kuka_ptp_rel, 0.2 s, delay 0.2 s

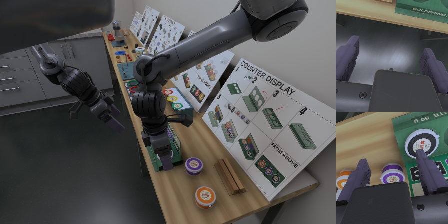R joints 66 10 -130 113 -67 -44 60, 212 -109 81, 13 -12 -98, 68 73 0, 71. L joints 43 53 -122 120 19 -48 60, 253 143 86, 41 -29 -87, -58 -81 0, 94. Torso joints 682. Base. Camera -124 -360 558, 66 47 -59, 57 -82 -1

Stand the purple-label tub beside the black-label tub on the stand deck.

R: PTP_REL {A1 -1.76, A2 5.98, A3 1.29, A4 1.98, A5 2.76, A6 -3.97, A7 -14.62}
L: PTP_REL {A1 -0.02, A2 -0.08, A3 0.02, A4 -0.11, A5 -0.01, A6 0.04, A7 0.04}
